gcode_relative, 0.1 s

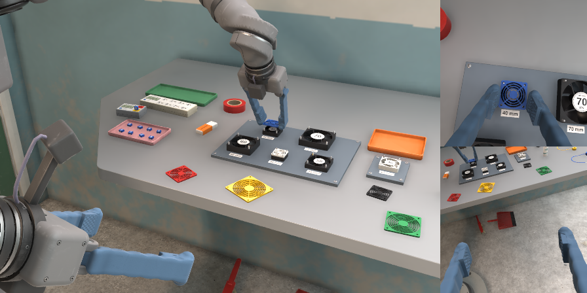R 546 -272 192, 31 75 -58, 93 -37 1, 124. L 602 399 48, 12 42 -90, 96 -27 0, 39. Camera 747 -659 537, -22 86 -47, 97 24 -1

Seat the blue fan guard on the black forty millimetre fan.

T2 G91 G1 X0.0 Y-0.2 Z-0.1 A0.8 B-0.1 C-0.2 S30.3
